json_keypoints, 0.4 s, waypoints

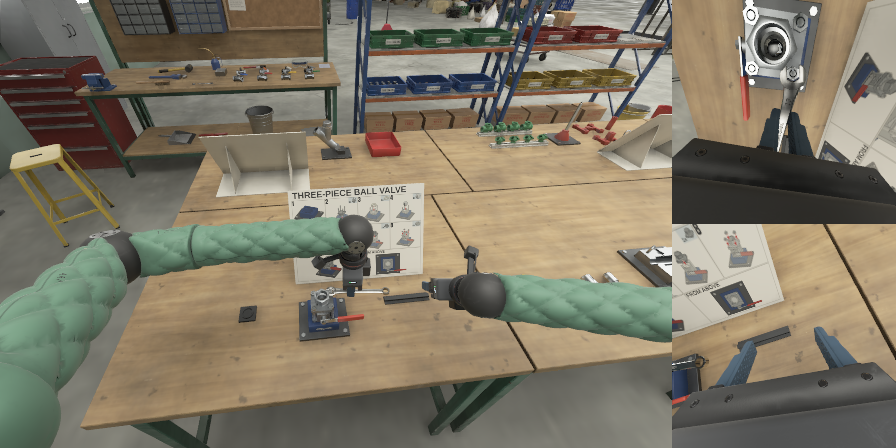R 589 -285 136, 64 0 -77, 0 -100 0, 81. L 594 -43 113, -1 0 -100, 100 -2 -1, 13. Base. Head 0 42. Camera 147 -4 763, 74 0 -68, 0 -100 0
{"right": {"points": [512.0, -285.3, 228.3, 589.0, -234.6, 136.4, 588.8, -335.9, 136.1]}, "left": {"points": [594.9, -43.4, 232.9, 610.8, -43.6, 112.8, 577.6, -43.0, 113.0]}, "base": [0.0, 0.0, 0.000], "head": [-0.001, 0.733]}

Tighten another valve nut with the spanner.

{"right": {"points": [511.9, -285.2, 228.4, 589.0, -234.4, 136.5, 588.8, -335.7, 136.1]}, "left": {"points": [581.5, -40.4, 232.7, 590.5, -42.6, 112.6, 571.1, -37.7, 112.7]}, "head": [-0.001, 0.732]}
